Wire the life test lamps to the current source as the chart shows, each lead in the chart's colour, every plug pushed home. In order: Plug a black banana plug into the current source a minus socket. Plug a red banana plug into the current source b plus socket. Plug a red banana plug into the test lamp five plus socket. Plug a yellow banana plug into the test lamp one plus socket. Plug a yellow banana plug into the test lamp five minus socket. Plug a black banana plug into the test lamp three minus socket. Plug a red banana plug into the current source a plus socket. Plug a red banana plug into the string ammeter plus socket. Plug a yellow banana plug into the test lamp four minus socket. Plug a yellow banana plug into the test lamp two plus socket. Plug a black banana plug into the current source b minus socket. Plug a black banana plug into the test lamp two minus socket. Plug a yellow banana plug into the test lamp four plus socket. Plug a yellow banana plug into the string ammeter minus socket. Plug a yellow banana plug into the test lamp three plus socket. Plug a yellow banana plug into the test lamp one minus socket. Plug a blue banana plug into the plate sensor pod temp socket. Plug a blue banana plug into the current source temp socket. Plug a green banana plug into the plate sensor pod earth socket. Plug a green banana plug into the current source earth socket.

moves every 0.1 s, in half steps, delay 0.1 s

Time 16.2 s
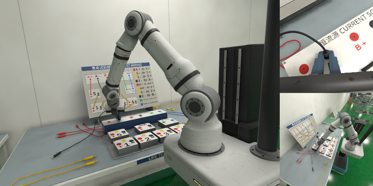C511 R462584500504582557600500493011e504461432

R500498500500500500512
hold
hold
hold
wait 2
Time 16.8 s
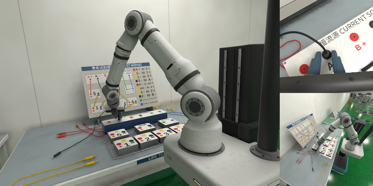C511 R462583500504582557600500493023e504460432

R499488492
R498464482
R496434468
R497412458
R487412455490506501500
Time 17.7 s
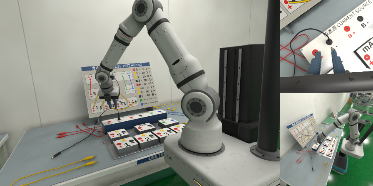C511 R454561487508591541598501479023e511452423

R412492484451534516500
R406496487454534517500
R400498489454534521500
R398502492456534523500
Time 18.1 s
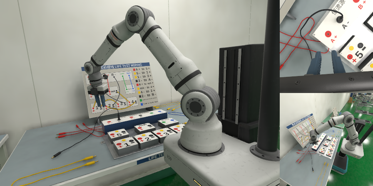C511 R436559484504600509590500457023e502462432

R397502494459534527500
R395504496461534529500
R393506498461536531500
R393510498464536532500
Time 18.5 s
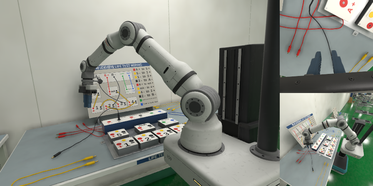C511 R418559482488598485580500439023e496470438

R395514498466536536500
R397518500468536538500
R400524506470536540500
R404540505473536541500
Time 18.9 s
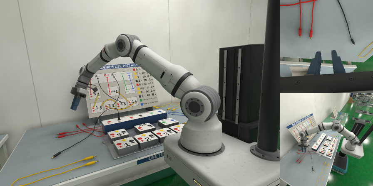C511 R395562481457584467560500420023e489484447

R410558506475536543500
R426578507480532539500
R449596508487526530500
R470600505492516519500
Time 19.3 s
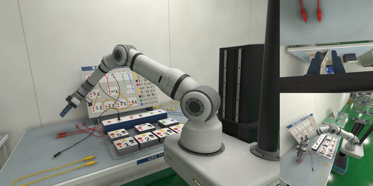C511 R379571482432565467543500410023e485492449

R488590503495510511500
R496562502
R500530502500502502500
hold
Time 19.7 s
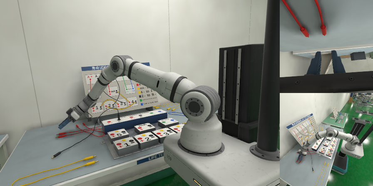C511 R375588482424557470536499407023e481502452

R502502500
hold
R500504500
R500518500
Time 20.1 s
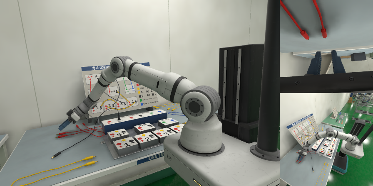C511 R375589482424557470536500407023e481503452

R500536502
R500546502
R500546502498500502500
R500540500
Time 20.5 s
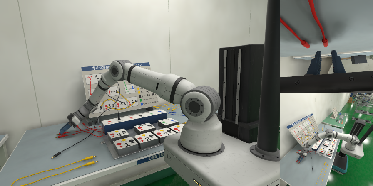C511 R375597483424557470536500407023e479507453

R500530500
R500514500
R500506500
hold
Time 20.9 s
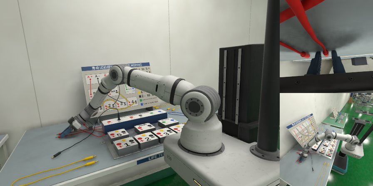C511 R375602483423556470536500407023e478512454

R500500500500500500477
hold
hold
hold
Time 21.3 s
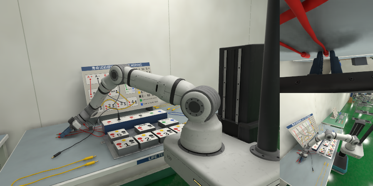C511 R375602483423556470536500407012e478512454

hold
hold
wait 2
R500474500
R500442500
